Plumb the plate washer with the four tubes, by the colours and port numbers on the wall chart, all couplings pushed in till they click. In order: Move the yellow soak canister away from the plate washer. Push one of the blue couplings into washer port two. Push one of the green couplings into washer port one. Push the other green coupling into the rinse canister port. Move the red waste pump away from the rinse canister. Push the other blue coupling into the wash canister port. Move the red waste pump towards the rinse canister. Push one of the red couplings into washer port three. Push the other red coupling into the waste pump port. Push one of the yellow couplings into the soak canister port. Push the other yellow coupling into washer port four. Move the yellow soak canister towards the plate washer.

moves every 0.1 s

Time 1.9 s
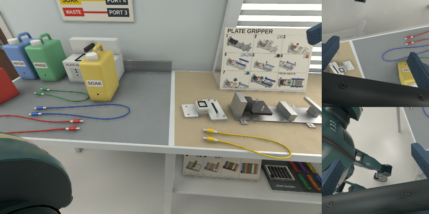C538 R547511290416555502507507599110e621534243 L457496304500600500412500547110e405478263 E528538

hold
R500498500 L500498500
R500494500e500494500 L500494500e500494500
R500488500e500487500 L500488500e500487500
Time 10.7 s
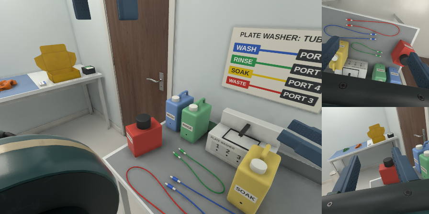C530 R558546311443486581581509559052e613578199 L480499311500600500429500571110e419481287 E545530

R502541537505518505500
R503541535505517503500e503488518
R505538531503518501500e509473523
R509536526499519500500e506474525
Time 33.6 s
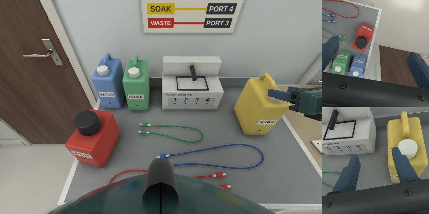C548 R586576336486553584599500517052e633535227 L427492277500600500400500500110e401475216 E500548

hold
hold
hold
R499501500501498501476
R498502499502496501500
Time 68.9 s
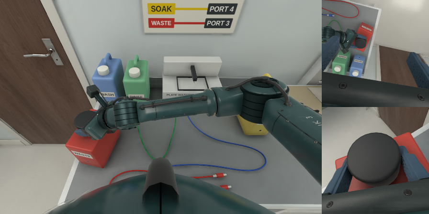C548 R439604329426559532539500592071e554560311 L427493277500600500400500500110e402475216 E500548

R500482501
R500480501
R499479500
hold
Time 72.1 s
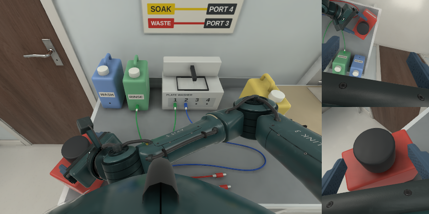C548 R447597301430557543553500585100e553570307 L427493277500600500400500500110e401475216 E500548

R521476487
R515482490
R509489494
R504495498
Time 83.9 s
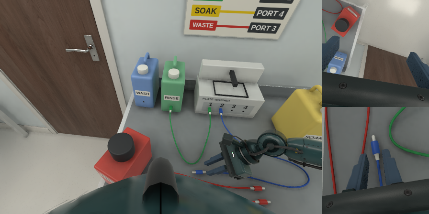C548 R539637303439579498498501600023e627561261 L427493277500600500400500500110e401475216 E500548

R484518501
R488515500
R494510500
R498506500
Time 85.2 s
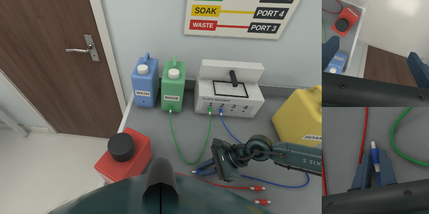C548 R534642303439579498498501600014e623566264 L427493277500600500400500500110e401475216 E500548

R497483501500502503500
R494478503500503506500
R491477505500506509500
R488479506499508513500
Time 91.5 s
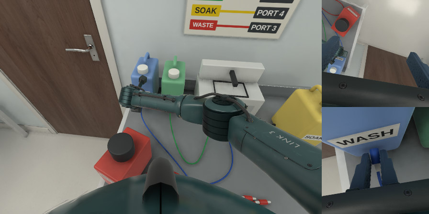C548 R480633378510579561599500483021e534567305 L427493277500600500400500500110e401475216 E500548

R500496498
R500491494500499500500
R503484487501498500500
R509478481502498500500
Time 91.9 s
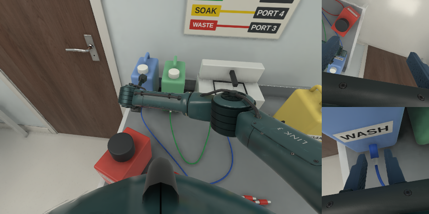C548 R480628374509578562599500485029e539566307 L427493277500600500400500500110e401475216 E500548

R519475476503496499500e543488512
R529475473504494499500
R538477474505494500500
R545480476505494500500
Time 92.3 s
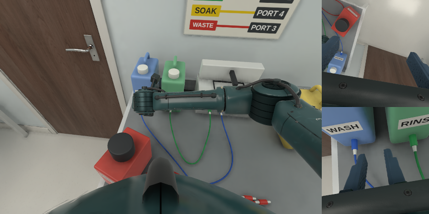C548 R494617362504574568600501493029e560562311 L427493277500600500400500500110e401475216 E500548

R548483479504495499500
R550485481504495499500
R551487483504495500500
R552488484503495500500
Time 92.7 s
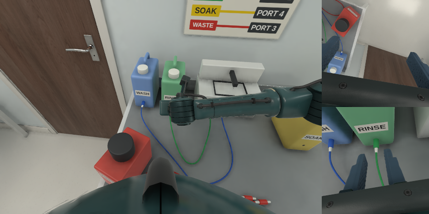C548 R516611354498569572600501501029e586557306 L427493277500600500400500500110e401475216 E500548

R553488485503495499500
R553489485504495500500
R552490486504496500500
R553490486503496500500
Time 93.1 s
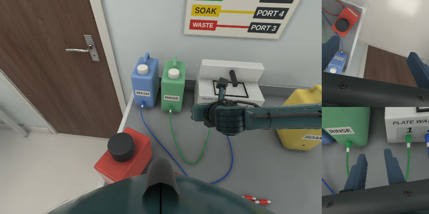C548 R539606347493565576600500509029e610551292 L427493277500600500400500500110e401475216 E500548

R553490487504495500500
R553490488504495501500
R552491488504494501500
R551491489505494501500
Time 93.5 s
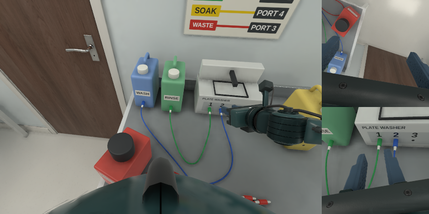C548 R562602342486560579598500517029e629545265 L427493277500600500400500500110e401475216 E500548

R548492490506494501500
R542493491506493501500
R531495493504494501500
R519497496503496501500
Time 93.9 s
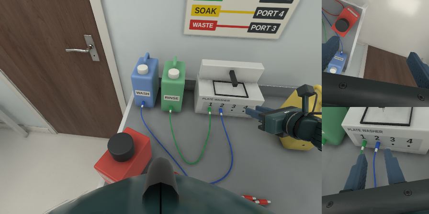C548 R577599338479554581597500525029e634540242 L427493277500600500400500500110e401475216 E500548

R509499499
hold
hold
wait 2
L497502501500499499500
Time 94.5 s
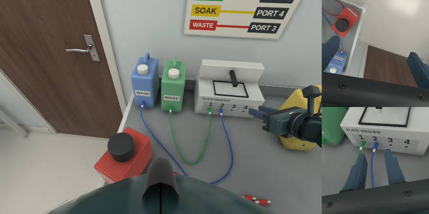C548 R579599338477553582596500527029e634539239 L427493277500600500400500500110e401475216 E500548

L492505503500497497500
L486508506501495495500
L481512508501493494500
L477517510501491493500
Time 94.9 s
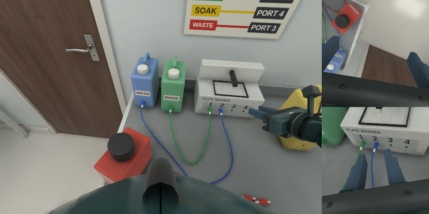C548 R579599338477553582596500527029e634539239 L422496279506600502400506492110e396478216 E500548

L475522512500489491500
L473528514499488489500
L473534516498488488500e469531507
L475541518497488488500e467536510
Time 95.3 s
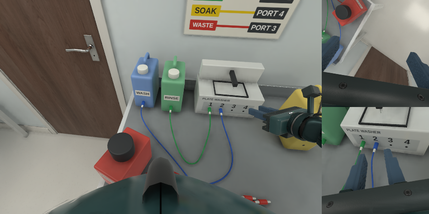C548 R579599338477553582596500527029e634539239 L410508285522598503406522475110e384489218 E500548

L479547520496488488500e469539512
L486553521494489488500e472541515
L494557522493490488500e474544518
L503560522492491488500e477547522
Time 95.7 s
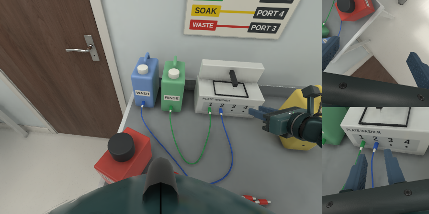C548 R579599338477553582596500527029e634539239 L403532294540592500417536457110e371508225 E500548

L512561522490492488500e481548525
L522559522489491488500e486548528
L531555521487489489500e491546531
L538550520484486489500e494544532
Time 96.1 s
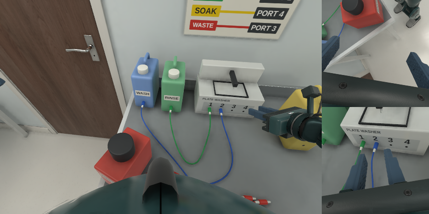C548 R579599338477553582596500527029e634539239 L412558304557582491432541439110e365529237 E500548

L543545519482485490500e499544532
L546540516481486491500e503539531
L548535512481487493500e507535530
L548529508482489494500e509531527
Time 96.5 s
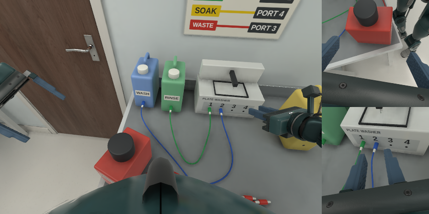C548 R579599338477553582596500527029e634539239 L432577311570570483452527416110e366547251 E500548

L545525504483491495500e511528525
L541521502485493497500e511524522
L537516500487495498500e511520520
L531512498489496498500e509515515
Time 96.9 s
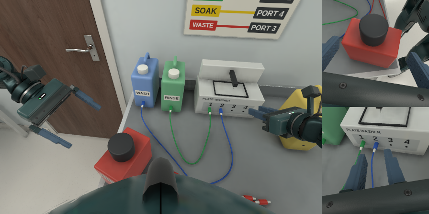C548 R579599338477553582596500527029e634539239 L450587312575561475463508408110e371558261 E500548

L524509498491497498500e507510511
L516505499494498499500e505507507
L508503499
hold
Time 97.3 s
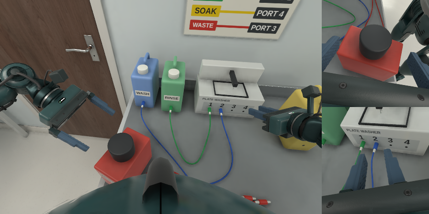C548 R579599338477553582596500527029e634539239 L458590312577557472466500406110e374562265 E500548

L500500500
hold
hold
L502505499500499500490
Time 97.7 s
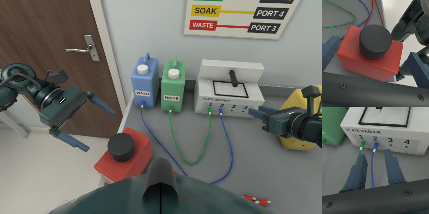C548 R579599338477553582596500527029e634539239 L458590311577557473466500406110e374562265 E500548

L505510498
L509516496500499500500
L513519494500498500500
L516519494
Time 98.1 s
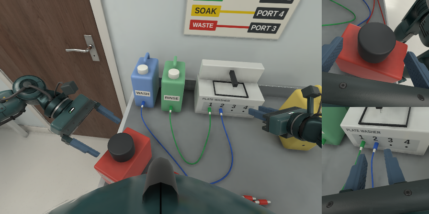C548 R579599338477553582596500527029e634539239 L462597310578558474468500405100e375564264 E500548

L517516494
L517513494
L516511495
L512509496
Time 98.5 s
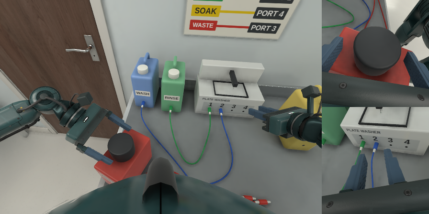C548 R579599338477553582596500527029e634539239 L470604307577558474468500405100e377569266 E500548

L507506498
L503503499
hold
hold
L500500500500500500460
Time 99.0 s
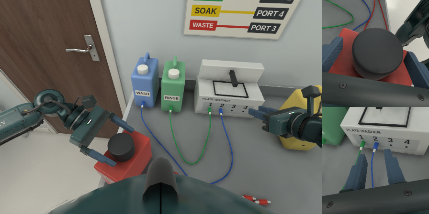C548 R579599338477553582596500527029e634539239 L471605307577558474468500405100e378570266 E500548

L500500500500500500460
L500500500500500500460
L500499500500500500460
L500499500500500500460
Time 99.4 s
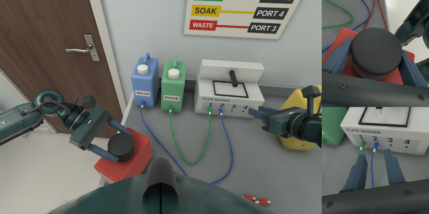C548 R579599338477553582596500527029e634539239 L471605306577558474468500405071e378570266 E500548

L501499502500499499490
L501499502500499499490
L501499502500499500490
hold
L501497502
L501495502
L501491502
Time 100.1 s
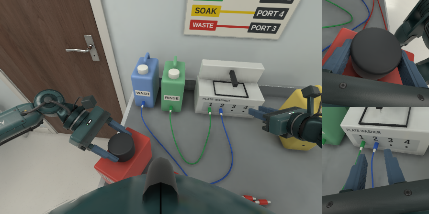C548 R579599338477553582596500527029e634539239 L471605306577558474468500405071e378570266 E500548

L500487502
L500483502
L501481501
L501482500
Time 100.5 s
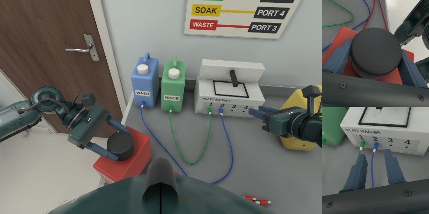C549 R579599338477553582596500527029e634539238 L471602306576559474469499405071e378569266 E500548

L499480501
L498483501
L499488500500500497500
hold
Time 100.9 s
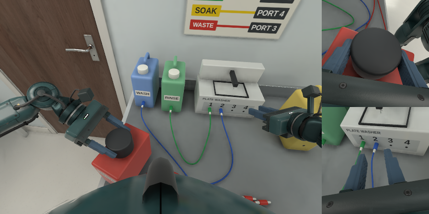C548 R579599338477553582596500527029e634539238 L471600306577559475469500405071e377568266 E500548

hold
hold
L499491500500500497500
L500490500
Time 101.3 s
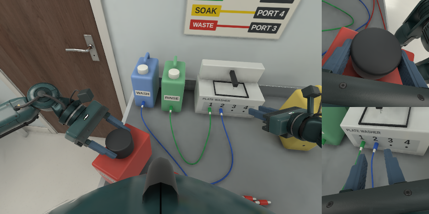C548 R579599338477553582596500527029e634539238 L471600306577558474468500405071e377568266 E500548

L501490499499500497500
hold
L500491499
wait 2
L500492503499499497500
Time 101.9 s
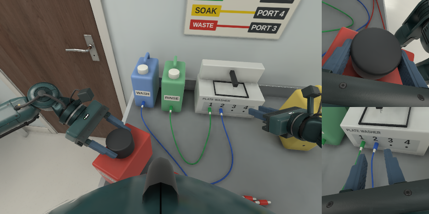C548 R579599338477553582596500527029e634539239 L472599306577558474468500405071e377568266 E500548

L501492507499498497500
L503491513500496498500
L506491519500495498500
L507493525500494497500
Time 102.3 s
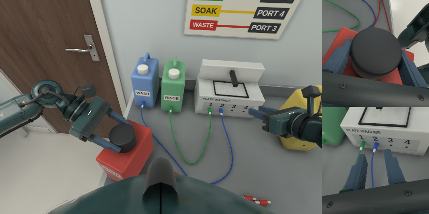C548 R579599338477553582596500527029e634539239 L473599312578558478473499404071e379569269 E500548

L507495528500494497500
L506497524500494497500
L505498518500495498500
L503499510
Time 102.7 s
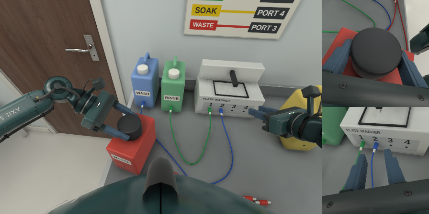C549 R579599338477553582596500527029e634539238 L476602322580558485482500402071e384572273 E500548

L500499504
L499497500
L501501499500499500530
hold
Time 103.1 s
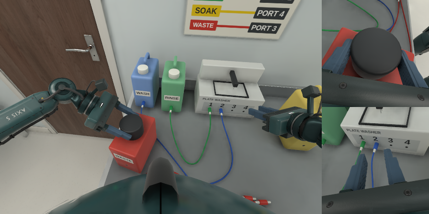C548 R579599338477553582596500527029e635539239 L477604323580558486482501402072e385573274 E500548

hold
hold
hold
hold
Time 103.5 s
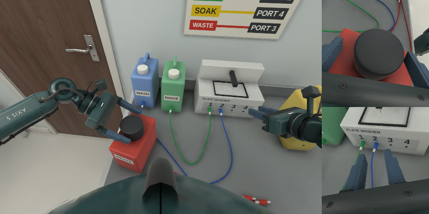C548 R579599338477553582596500527029e634539239 L477604324581557486483500402101e385574275 E500548

hold
L496498500
L492494501
L485486502
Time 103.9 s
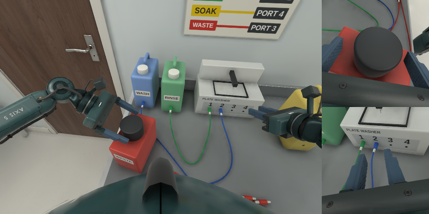C548 R579599338477553582596500527029e634539239 L475603324581557486483500402101e384573274 E500548

L479479504
L475476505
L475477504
L480481503
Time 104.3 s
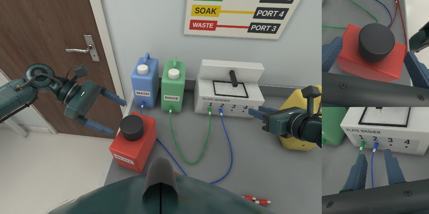C548 R579599338477553582596500527029e634539239 L465593326581557486483500401101e379567272 E500548

L487487502
L494494501
hold
hold
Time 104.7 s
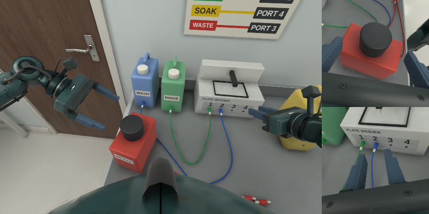C548 R579599338477553582596500527029e634539239 L461590326581557486483500402101e378565271 E500548

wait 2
L500500501
L499501501
L499501501
hold
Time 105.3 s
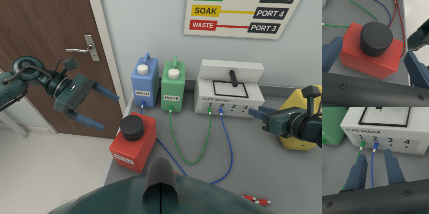C548 R579599338477553582596500527029e634539239 L461590327581557486483500402101e378565271 E500548

hold
R489500495500496500500 L500500501500498500500
R477500490500492500500 L500500501500495500500
R472499488500490500500 L498499502500491501500
R474499488500491500500 L497498503499487501500
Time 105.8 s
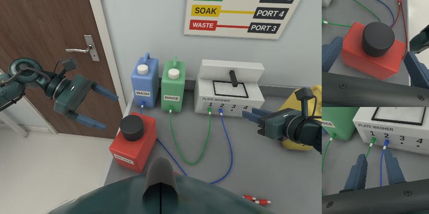C548 R571599335469553579593500536029e634540240 L461590327581558492490500400101e377564269 E500548

R484500492500495500500 L496497505499484501500
L495497506499482501500
L493496506499482500500
L491495506499482500500
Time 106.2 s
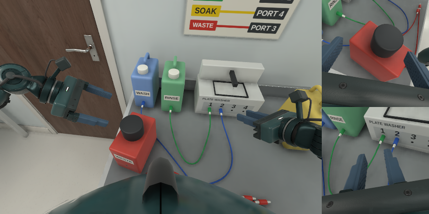C548 R567599333466553578592500540029e634540241 L458589330580559512516499401101e372560262 E500548

L490495505500482500500
L490494505500482499500
L489494505499481499500
L487495505499481499500
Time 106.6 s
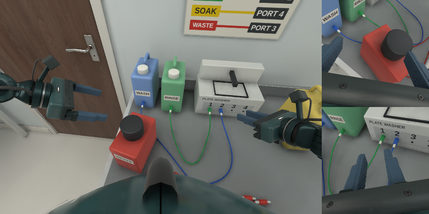C548 R567599333466553578592500540029e634540241 L454586332574559531540499408101e368552254 E500548

L486494504500482498500
L484494503501482498500
L480494502501482498500
L476493501501482497500
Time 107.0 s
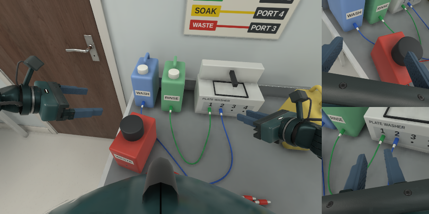C548 R567599333466553578592500540029e634540241 L446583334562557554567498425101e365543246 E500548

L469492502502482497500
L463491502503482497500
L460491502502482498500
L460492503501482499500
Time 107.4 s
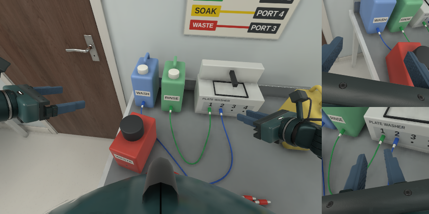C548 R567599333466553578592500540029e634540241 L430579334547552572584499446101e365529236 E500548

L465494505500482500500
L470495505499482501500
L477496505499483501500
L483498504499485501500
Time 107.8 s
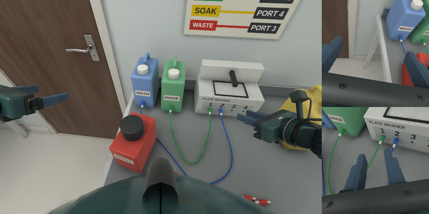C548 R567599333466553578592500540029e634540241 L417577336525552581596499471101e365527230 E500548

L489499502499489501500
L493499501499493501500
hold
L500499501500499500500
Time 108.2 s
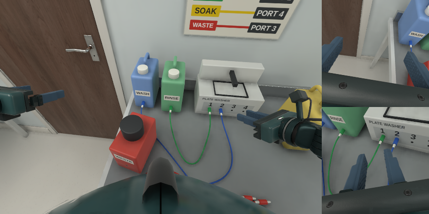C548 R567599333466553578592500540029e634540241 L413576336515553583598500482101e365529230 E500548

hold
L500500500
hold
B499497500
B497493499
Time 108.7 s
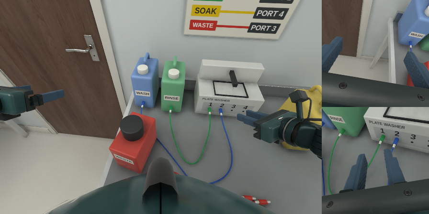C548 R567599333466553578592500540029e634540241 L414576336515553583598500482101e366529230 E500548

B495488499
B494483499
B492478498
B491474497
